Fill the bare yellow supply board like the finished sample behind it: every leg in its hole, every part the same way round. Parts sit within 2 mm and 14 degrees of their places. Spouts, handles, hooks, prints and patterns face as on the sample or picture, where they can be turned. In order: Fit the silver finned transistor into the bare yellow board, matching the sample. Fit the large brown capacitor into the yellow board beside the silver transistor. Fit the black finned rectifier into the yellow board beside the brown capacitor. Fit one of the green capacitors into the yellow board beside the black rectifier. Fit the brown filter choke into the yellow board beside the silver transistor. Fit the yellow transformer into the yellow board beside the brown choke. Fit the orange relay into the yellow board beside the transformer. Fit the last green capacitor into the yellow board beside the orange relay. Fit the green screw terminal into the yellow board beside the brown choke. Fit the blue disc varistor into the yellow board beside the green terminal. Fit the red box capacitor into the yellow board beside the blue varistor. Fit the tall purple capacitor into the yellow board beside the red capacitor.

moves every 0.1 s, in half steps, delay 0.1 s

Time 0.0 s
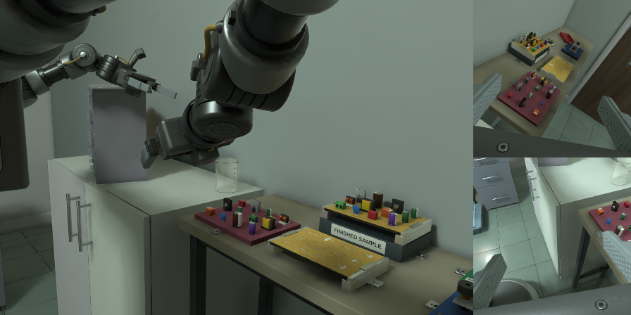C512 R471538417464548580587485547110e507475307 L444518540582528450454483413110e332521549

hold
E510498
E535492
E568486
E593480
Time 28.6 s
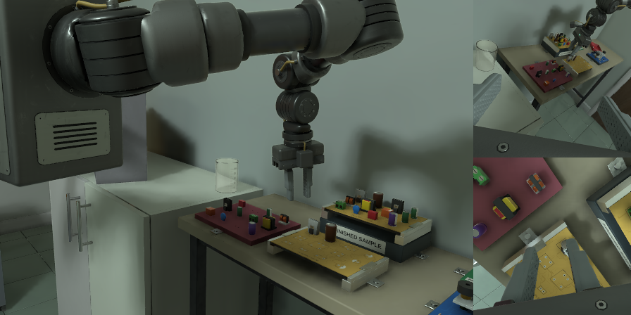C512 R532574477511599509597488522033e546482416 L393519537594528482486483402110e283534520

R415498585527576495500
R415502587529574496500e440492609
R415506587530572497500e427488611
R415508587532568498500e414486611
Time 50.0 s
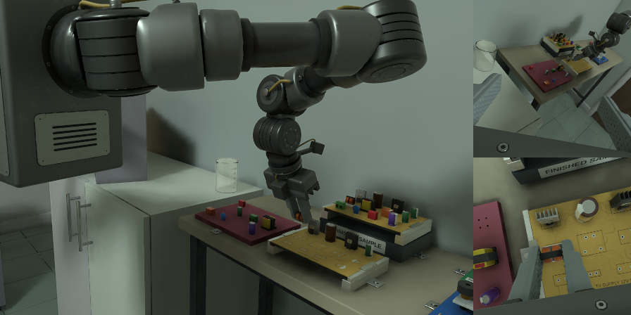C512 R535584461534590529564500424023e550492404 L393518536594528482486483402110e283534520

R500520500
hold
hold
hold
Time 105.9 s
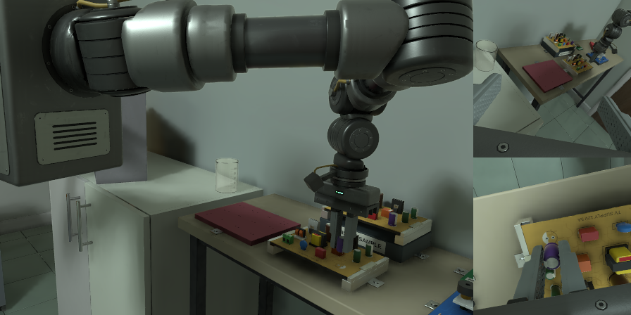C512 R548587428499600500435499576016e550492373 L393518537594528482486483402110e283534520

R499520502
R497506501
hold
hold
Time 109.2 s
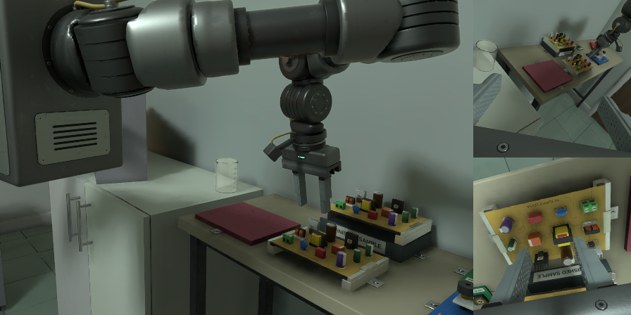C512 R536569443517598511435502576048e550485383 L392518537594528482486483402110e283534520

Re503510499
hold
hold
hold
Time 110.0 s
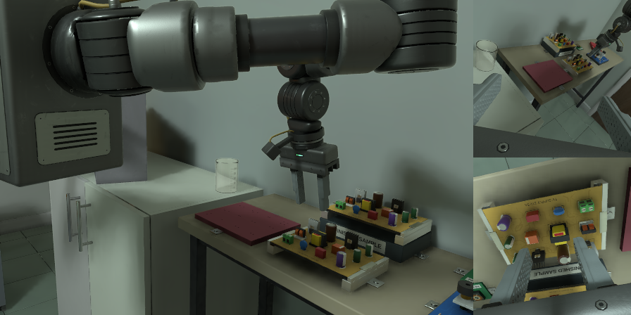C512 R536568443517598512433503575048e551489383 L393519537594528482486483402110e283534520

R504470478493454492500e492456476
R504464473491442491500e487448467
R506458470490436488500e484444461
R507456468488432488500e484452456
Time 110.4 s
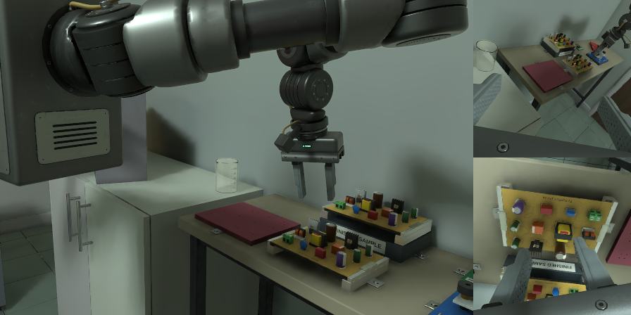C512 R537562438519597513411511545048e549480378 L393519537594528482486483402110e283534520

R506456465487430487500e482460455
R506456465485430486500e485472453
R505456467485428486500e486484451
R507454468485428486500e484484452
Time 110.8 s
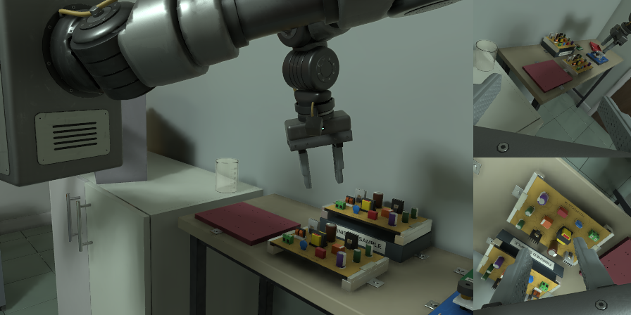C512 R538552431522597514403522496048e546472368 L393519537594528481486483403110e283534520

R509458469485432486500e485488454
R507462472487442487500e487494463
R505468476490450488500e486494466
R504476482491462491500e488490474
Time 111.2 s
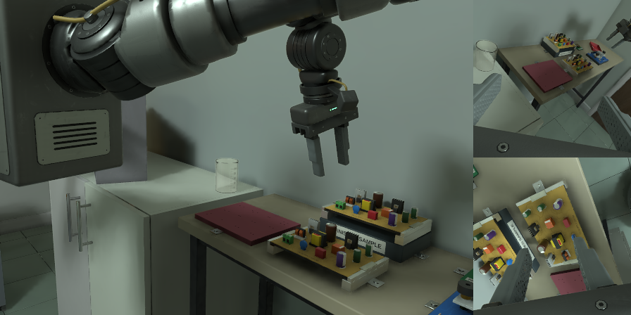C512 R540544425524596516417529452048e543470359 L393518537594528482486483402110e283534520

R504484488494474495500e490490484
R501492494495486497500
R501496498498494499500
hold
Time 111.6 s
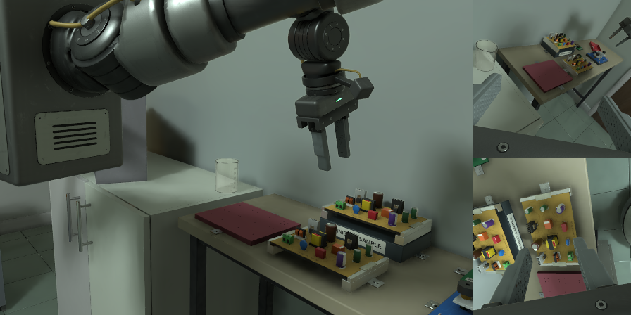C512 R540541423524596516428529437048e541469355 L392518537594528482486483402110e283534520

hold
R500500500
hold
hold
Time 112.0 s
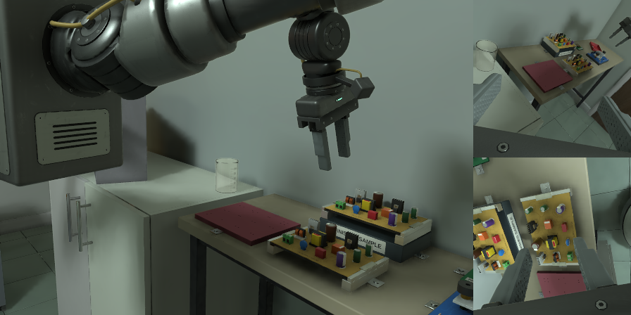C512 R540541423524596516428529437048e541469355 L393518537594528482486483402110e283534520

hold
hold
hold
hold
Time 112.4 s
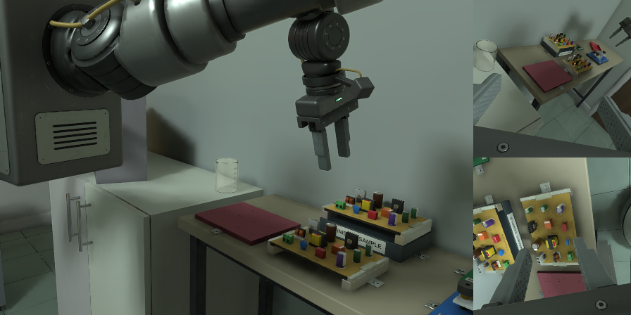C512 R540541423524596516428529437048e541469355 L393519537594528482486483402110e283534520

done
